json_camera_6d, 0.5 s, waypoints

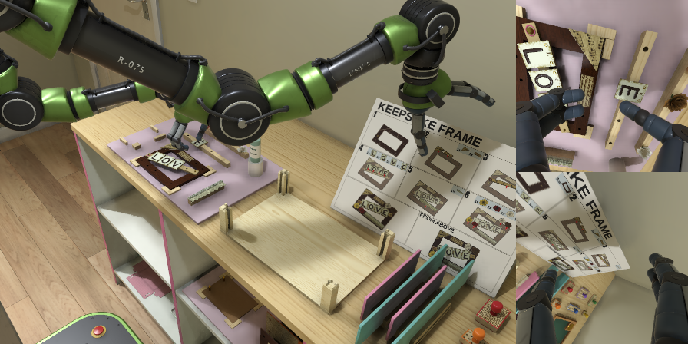R 381 -93 874, 68 48 56, 69 -66 -29, 126, tips 0 -75 146, 12 74 147, -12 74 147. L -197 -81 1321, -3 81 58, 65 -43 63, 44, tips 0 31 129, 12 -30 131, -12 -30 131. Base. Camera 769, 1 -80 -60
{"right": {"position": [0.381, -0.093, 0.874], "rotation": [-0.231, -0.580, 0.781, 0.694, -0.661, -0.286], "gripper": 0.126, "thumb": [0.000, -0.075, 0.146], "index": [0.012, 0.074, 0.147], "middle": [-0.012, 0.074, 0.147]}, "left": {"position": [-0.197, -0.081, 1.321], "rotation": [-0.757, -0.397, 0.519, 0.652, -0.425, 0.627], "gripper": 0.044, "thumb": [0.000, 0.031, 0.129], "index": [0.012, -0.030, 0.131], "middle": [-0.012, -0.030, 0.131]}, "base": [0.000, 0.000, 0.000]}

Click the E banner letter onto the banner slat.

{"right": {"position": [0.380, -0.093, 0.873], "rotation": [-0.231, -0.580, 0.781, 0.694, -0.661, -0.286], "gripper": 0.126, "thumb": [0.000, -0.075, 0.146], "index": [0.012, 0.074, 0.147], "middle": [-0.012, 0.074, 0.147]}, "left": {"position": [-0.179, -0.104, 1.351], "rotation": [-0.688, -0.436, 0.581, 0.725, -0.375, 0.577], "gripper": 0.044, "thumb": [0.000, 0.031, 0.129], "index": [0.012, -0.030, 0.131], "middle": [-0.012, -0.030, 0.131]}, "base": [0.000, 0.000, 0.000]}
